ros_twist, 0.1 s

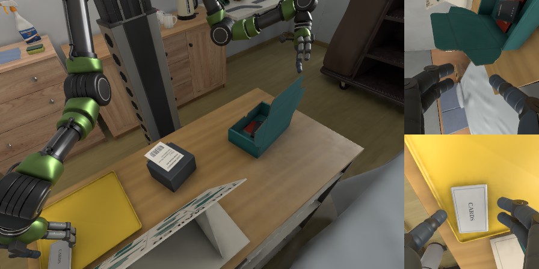R 441 -681 869, 0 0 -100, 39 92 0, 69, tips 0 -43 146, 12 43 147, -12 43 147. L 608 255 1034, 48 -79 -38, -14 36 -92, 48, tips 0 33 146, 12 -32 147, -12 -32 146. Base. Camera 867 -492 1430, -52 46 -72, 71 70 -8

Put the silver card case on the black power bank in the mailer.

right_twist: {linear: {x: 0.002, y: 0.002, z: -0.012}, angular: {x: 0.00, y: 0.00, z: 0.00}}
right_gripper: {position: 0.062}
right_thumb: {thumb_x: 0.000, thumb_y: -0.121, thumb_z: 0.010}
right_index: {index_x: 0.000, index_y: 0.068, index_z: 0.000}
right_middle: {middle_x: 0.000, middle_y: 0.068, middle_z: 0.000}
left_twist: {linear: {x: 0.000, y: 0.000, z: 0.000}, angular: {x: 0.00, y: 0.00, z: 0.00}}
left_gripper: {position: 0.048}
left_thumb: {thumb_x: 0.000, thumb_y: 0.000, thumb_z: 0.000}
left_index: {index_x: 0.000, index_y: 0.000, index_z: 0.000}
left_middle: {middle_x: 0.000, middle_y: 0.000, middle_z: 0.000}
cmd_vel: {linear: {x: 0.000, y: 0.000}, angular: {z: 0.00}}
